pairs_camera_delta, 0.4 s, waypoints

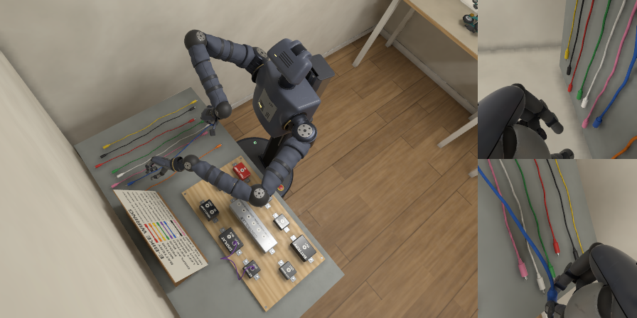R -125 -173 1536, 21 26 94, -91 -30 29, 0, tips 14 38 123, 17 60 127, 6 45 63, -10 42 56, -20 38 54. L -396 69 1414, -69 67 28, 64 74 -18, 10, tips 15 -29 124, 15 -65 125, 6 -43 74, -10 -40 66, -21 -39 59. Base. Camera 1448, 12 -43 -89

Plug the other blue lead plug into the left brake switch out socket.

R: position x=+2 y=-15 z=-30 rotation rx=-11.1 ry=-6.9 rz=-6.1 grip=+1 thumb thumb_x=+4 thumb_y=+25 thumb_z=-11 index index_x=+3 index_y=-23 index_z=-10 middle middle_x=+0 middle_y=+0 middle_z=+0 ring ring_x=+0 ring_y=+0 ring_z=+0 little little_x=+1 little_y=+0 little_z=+1 | L: position x=-66 y=+4 z=+34 rotation rx=-6.2 ry=-0.3 rz=+3.5 grip=-1 thumb thumb_x=+0 thumb_y=+0 thumb_z=+0 index index_x=+0 index_y=-1 index_z=+0 middle middle_x=+0 middle_y=+0 middle_z=+0 ring ring_x=+0 ring_y=+0 ring_z=+0 little little_x=+0 little_y=+0 little_z=-1 | base forward=+0 left=+0 turn_left=+0.0
